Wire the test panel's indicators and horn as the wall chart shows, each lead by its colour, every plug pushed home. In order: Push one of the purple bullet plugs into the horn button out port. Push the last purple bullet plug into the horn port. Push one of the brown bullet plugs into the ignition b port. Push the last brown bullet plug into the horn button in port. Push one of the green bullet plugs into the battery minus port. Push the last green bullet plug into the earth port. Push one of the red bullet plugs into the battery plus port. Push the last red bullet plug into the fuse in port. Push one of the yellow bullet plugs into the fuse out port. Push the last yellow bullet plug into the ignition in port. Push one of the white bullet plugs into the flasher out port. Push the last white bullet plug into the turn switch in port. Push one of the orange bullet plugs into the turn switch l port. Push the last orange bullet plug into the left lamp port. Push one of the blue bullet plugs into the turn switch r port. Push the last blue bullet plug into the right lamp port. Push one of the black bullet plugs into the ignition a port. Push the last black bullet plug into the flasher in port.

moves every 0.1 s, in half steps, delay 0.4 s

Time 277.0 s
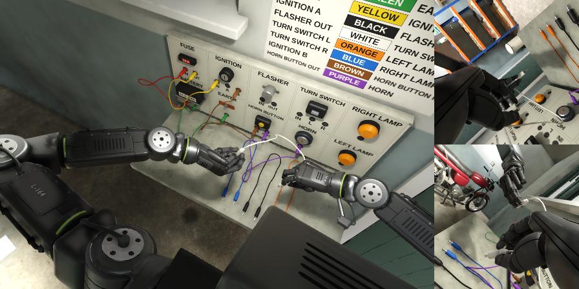C558 R540672328460587531420451534004t512530605i520547605m505546605r491536547l482535543e616635246 L506656340580524556450475583007t513472605i521453605m505452605r491464547l482465543e395615309

R504498496 L501500494t502486496i497509497
L503500494
hold
hold
hold
hold
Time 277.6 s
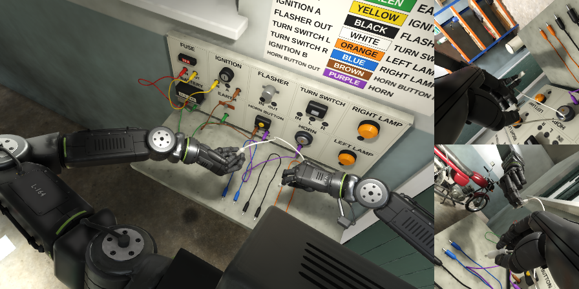C558 R540672328461587531420451534004t512530605i520547605m505546605r491536547l482535543e616635246 L506656340580524555450476583007t513472605i521453605m505452605r491464547l482465543e395615309

B500505500
B500517500
B500532500
R490500503 B500543500
B500550500
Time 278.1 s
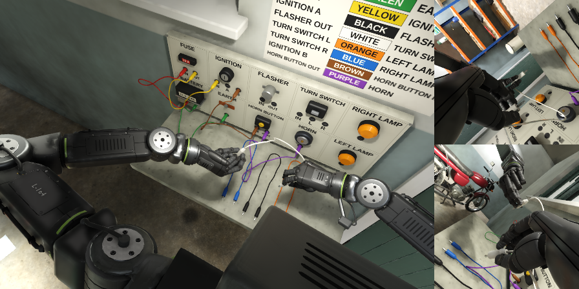C558 R540672328460587531420451534004t512530605i520547605m505546605r491536547l482535543e616635246 L507656340580524555450476583007t513473605i520453606m505453605r491464547l482465543e395615310

Rt502509497i499495498 B500551499
B500546499
B500536500
B500522500
hold
